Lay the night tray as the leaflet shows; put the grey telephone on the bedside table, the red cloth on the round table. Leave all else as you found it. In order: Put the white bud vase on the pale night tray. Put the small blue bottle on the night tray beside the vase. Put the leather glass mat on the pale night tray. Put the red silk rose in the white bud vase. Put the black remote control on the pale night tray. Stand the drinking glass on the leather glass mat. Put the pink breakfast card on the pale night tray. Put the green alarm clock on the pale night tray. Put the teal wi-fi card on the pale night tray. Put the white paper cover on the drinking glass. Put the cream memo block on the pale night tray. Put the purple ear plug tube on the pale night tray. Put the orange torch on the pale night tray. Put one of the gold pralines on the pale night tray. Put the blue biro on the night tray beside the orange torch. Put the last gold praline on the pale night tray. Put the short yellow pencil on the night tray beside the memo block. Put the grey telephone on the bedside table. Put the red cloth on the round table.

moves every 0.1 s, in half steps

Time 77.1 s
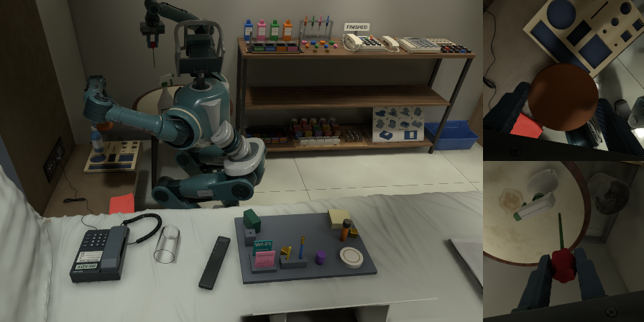C536 R391652704487596525412500453027e456633726 L344715614492599510577500564078e375653537

L444574549502486502500e470530563
L444574549502488500500e474534564
L444574549500488500500e475540566
L442574549500488502500e476548571
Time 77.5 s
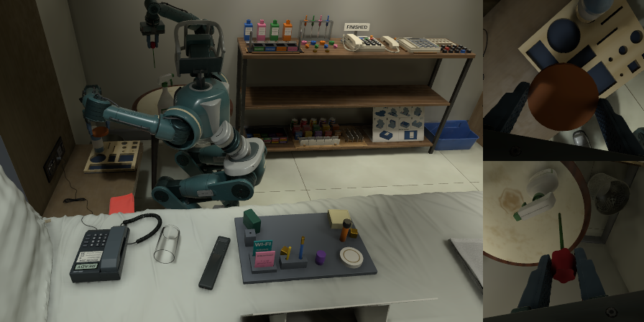C536 R391652704487596525412500453027e456633726 L334729623491599510571500570078e369661551

L442574549502486502500e480554571
L447572548502488500500e486556571
L449566544502490500500e493552570
L459552536500490502500e499544559
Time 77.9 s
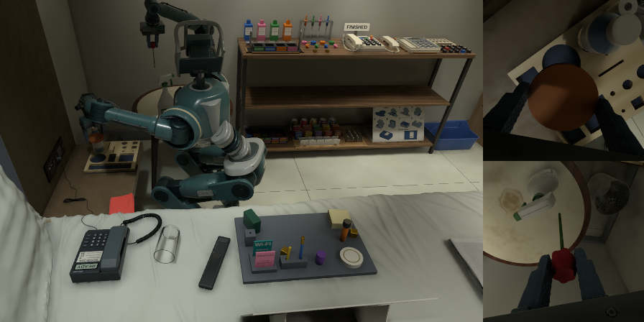C536 R391652704487596525412500453027e456633726 L321746634490599509564500577078e366672566

L472536525500492502500
L482518515
hold
L498500502
